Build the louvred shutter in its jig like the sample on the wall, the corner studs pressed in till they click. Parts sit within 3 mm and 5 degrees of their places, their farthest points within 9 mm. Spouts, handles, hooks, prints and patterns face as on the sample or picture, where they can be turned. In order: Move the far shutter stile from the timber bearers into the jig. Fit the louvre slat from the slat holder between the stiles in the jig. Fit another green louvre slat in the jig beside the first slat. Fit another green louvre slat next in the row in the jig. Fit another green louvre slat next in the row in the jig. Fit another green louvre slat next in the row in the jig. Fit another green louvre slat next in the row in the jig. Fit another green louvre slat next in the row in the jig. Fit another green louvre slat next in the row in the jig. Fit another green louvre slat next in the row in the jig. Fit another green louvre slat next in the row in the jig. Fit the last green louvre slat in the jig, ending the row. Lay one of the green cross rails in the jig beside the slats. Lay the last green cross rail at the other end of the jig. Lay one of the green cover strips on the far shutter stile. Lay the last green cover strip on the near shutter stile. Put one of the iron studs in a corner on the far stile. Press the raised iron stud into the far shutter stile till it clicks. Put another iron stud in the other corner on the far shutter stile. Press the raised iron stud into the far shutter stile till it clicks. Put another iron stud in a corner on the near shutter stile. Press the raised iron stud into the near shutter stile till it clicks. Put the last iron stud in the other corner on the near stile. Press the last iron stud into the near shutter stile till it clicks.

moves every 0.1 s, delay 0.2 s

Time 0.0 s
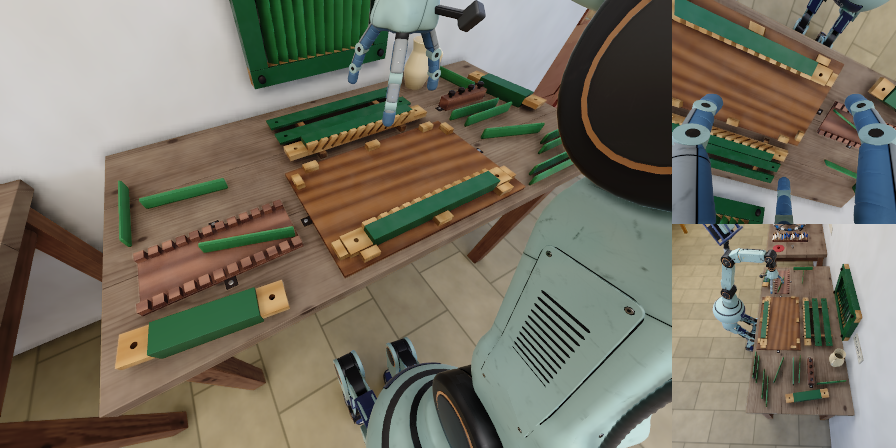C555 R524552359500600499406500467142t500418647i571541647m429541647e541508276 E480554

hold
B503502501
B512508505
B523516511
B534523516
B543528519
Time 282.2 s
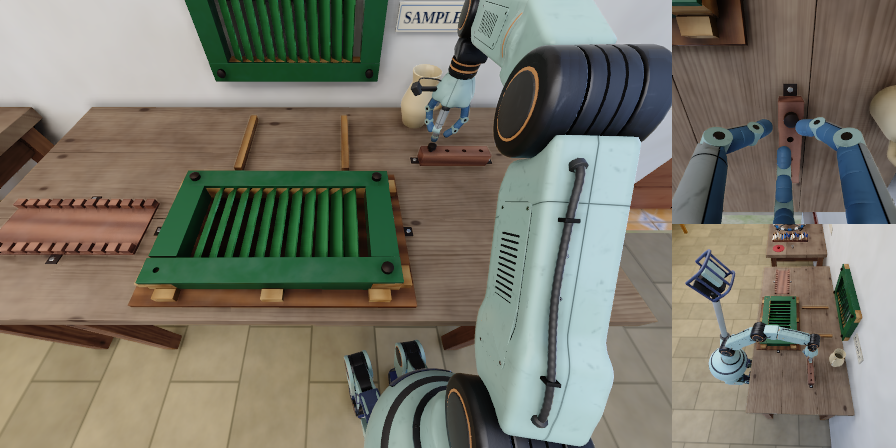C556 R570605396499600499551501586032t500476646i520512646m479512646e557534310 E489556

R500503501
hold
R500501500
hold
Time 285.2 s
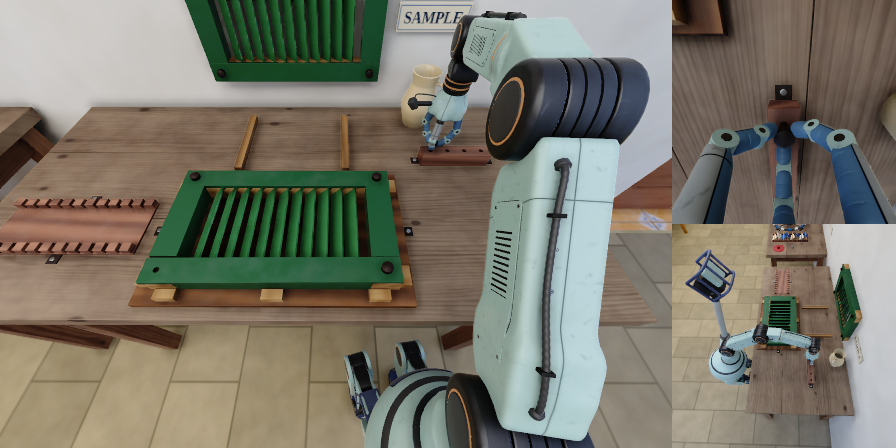C556 R571614398499600500551500586018t500484646i515508646m485508646e557538313 E489556

R498480499
R495475497
R485474491
R470479482
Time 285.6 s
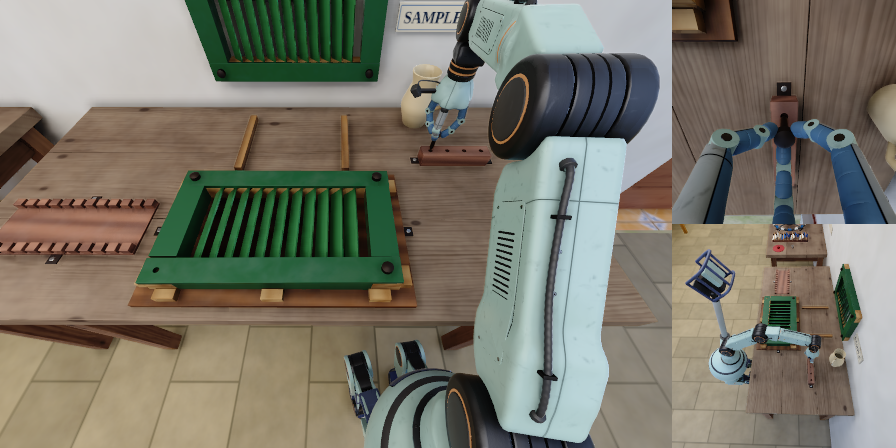C556 R570605397499600500551501586018t500484646i515508646m485508646e557537312 E489556

R456487474
R449493470
R447497468499500500500
R447498468
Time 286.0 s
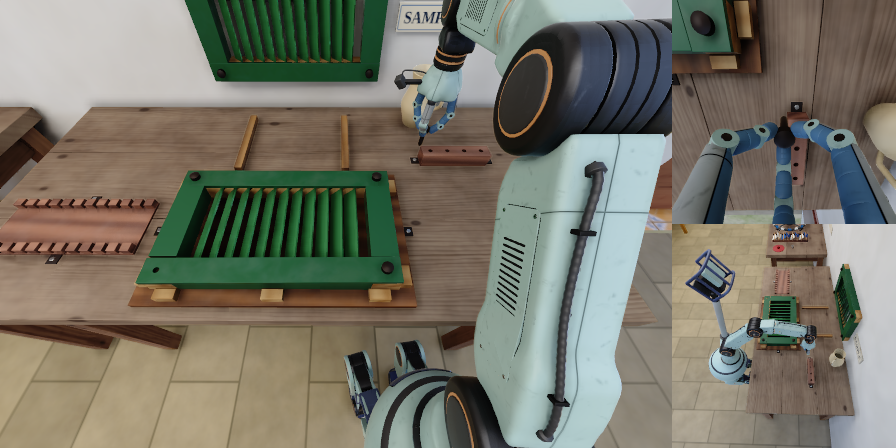C556 R555597389500600500551500586018t500484646i515509646m485508646e552528304 E489556

R446498468
R446498468
R447498469
R446498468
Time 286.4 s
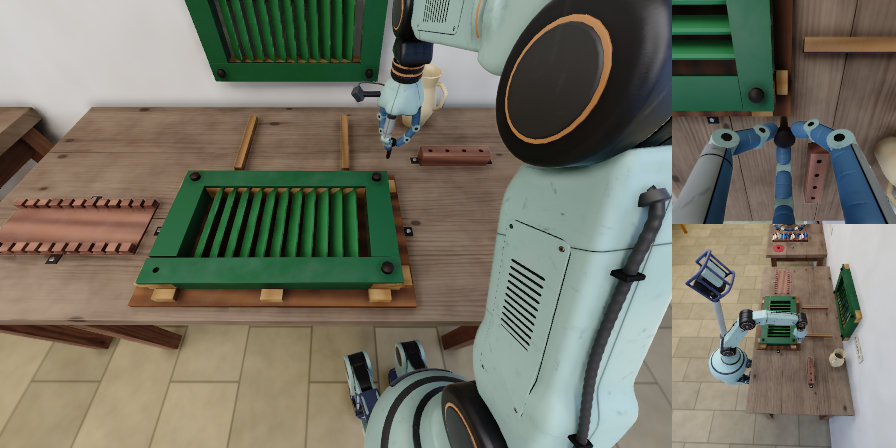C556 R531597375500600500551500586018t500484646i515509646m485508646e544519292 E489556

R446497468
R446497468
R447498469
R447499469
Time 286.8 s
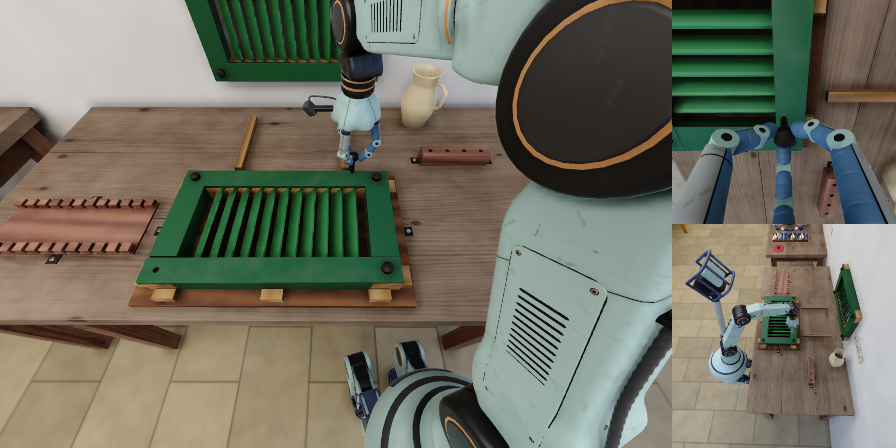C556 R507596361501600500551500586018t500484646i515509646m485508646e538514283 E489556

R446498469
R446497468
R446498468
R446498468
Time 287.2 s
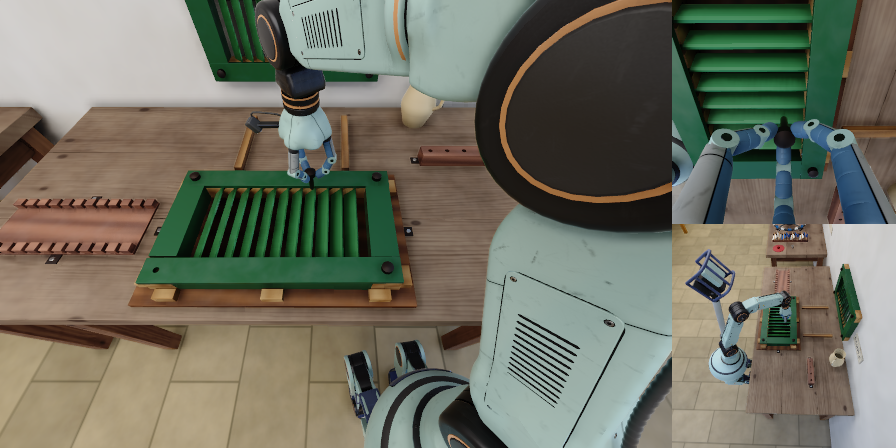C556 R484595348501600500551500586018t500484646i515509646m485508646e533513279 E489556

R447498469
R446498469
R447499469
R446498468
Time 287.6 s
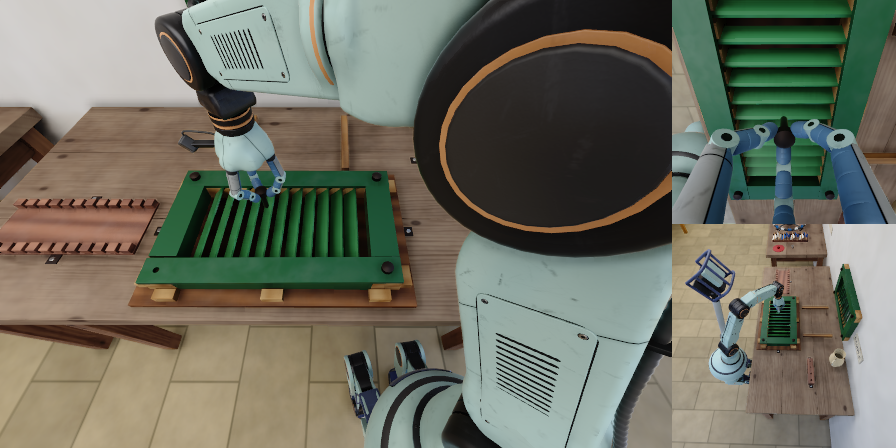C556 R460594334501600500551500586018t500484646i515509646m485508646e525515277 E489556

R445498468
R447498469
R450499470
R454499473
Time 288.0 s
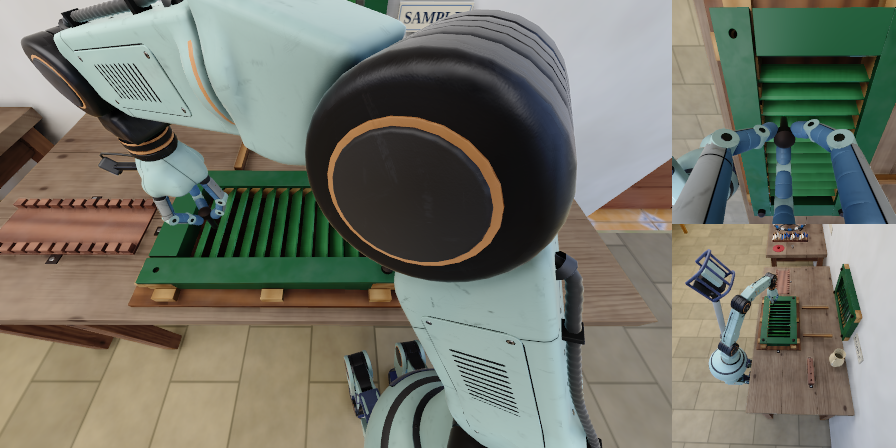C556 R436593320501600499551500586018t500484646i515509646m485508646e512520277 E489556

R460500477
R466502480
R473505483
R481509488
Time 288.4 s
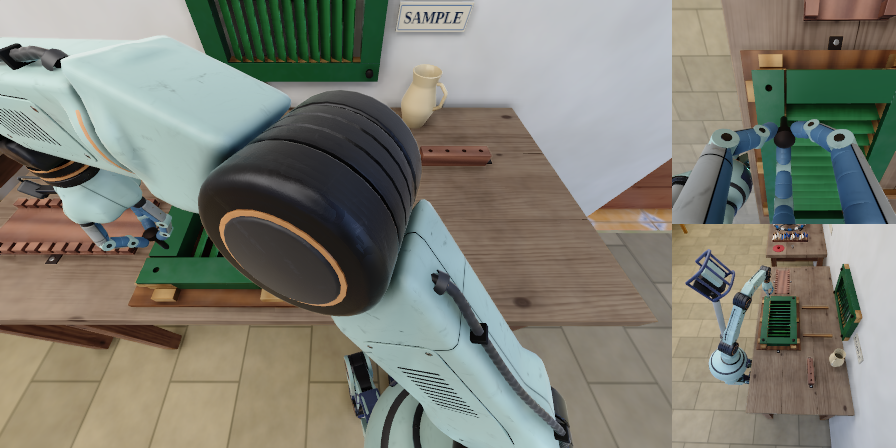C556 R416593309501600499551500586018t500484646i515509646m485508646e497528275 E489556

R489511494
R495509497
R499505499
R500502500
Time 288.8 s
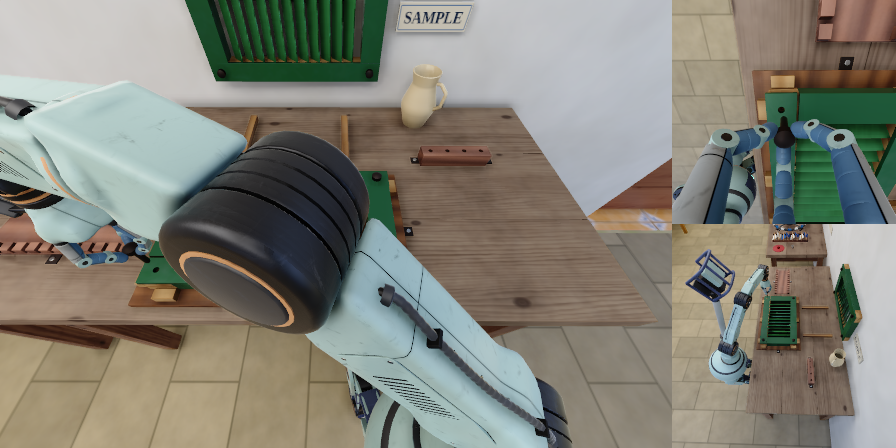C556 R409597305501600499551500586018t500484646i515509646m485508646e490534273 E489556

hold
hold
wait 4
R500504499
R500509498501500500500
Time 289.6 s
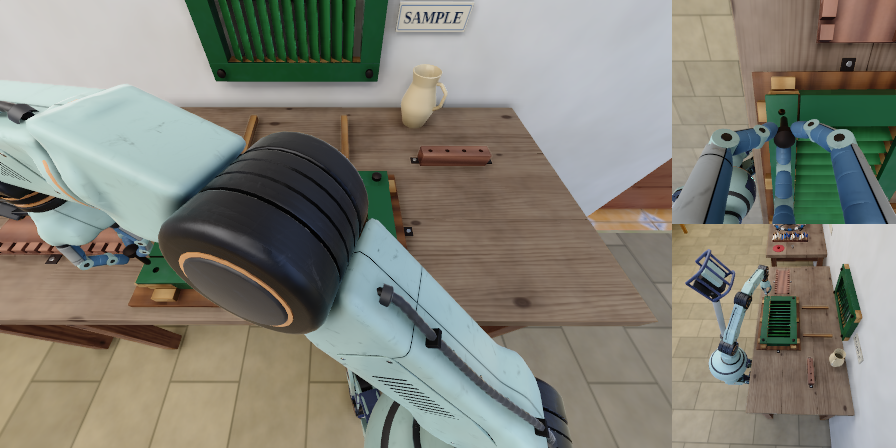C556 R409598305501600499551500586018t500484646i515509646m485508646e490534273 E489556

R500511498
R500512498501500500500
R500510499t500514493i481489487
R500507499
